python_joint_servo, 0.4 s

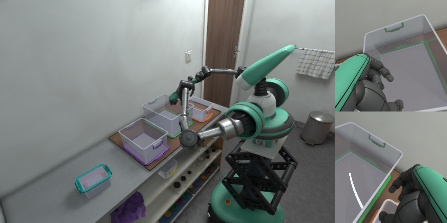R joints 107 30 -80 97 71 -69 65, 574 32 216, -1 30 -95, 98 17 4, 24, tips 15 20 124, 15 74 125, 6 43 74, -10 41 66, -22 39 60. L joints 74 57 -36 118 66 -96 64, 519 209 228, 2 -28 -96, -97 -23 5, 23, tips 15 -20 124, 15 -73 125, 6 -43 74, -10 -40 66, -21 -40 59. Torso joints 193. Base. Camera -216 1022 866, 61 -59 -54, -72 -69 -6
right.servo_j([1.861, 0.527, -1.389, 1.689, 1.234, -1.201, 1.142])
right.gripper.move(0.024)
right.move_thumb(0.015, 0.020, 0.124)
right.move_index(0.015, 0.074, 0.125)
right.move_middle(0.006, 0.043, 0.074)
right.move_ring(-0.010, 0.041, 0.066)
right.move_little(-0.022, 0.039, 0.060)
left.servo_j([1.299, 0.999, -0.626, 2.056, 1.149, -1.669, 1.118])
left.gripper.move(0.023)
left.move_thumb(0.015, -0.020, 0.124)
left.move_index(0.015, -0.073, 0.125)
left.move_middle(0.006, -0.043, 0.074)
left.move_ring(-0.010, -0.040, 0.066)
left.move_little(-0.021, -0.040, 0.059)
torso.move(0.193)
base.move(0.000, 0.000, 0.000)

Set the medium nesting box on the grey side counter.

right.servo_j([1.856, 0.635, -1.379, 1.605, 1.413, -1.151, 0.646])
right.move_middle(0.006, 0.044, 0.073)
right.move_little(-0.021, 0.039, 0.059)
left.servo_j([1.690, 0.736, -1.050, 2.119, 1.121, -2.009, 1.679])
left.gripper.move(0.024)
left.move_ring(-0.011, -0.040, 0.066)
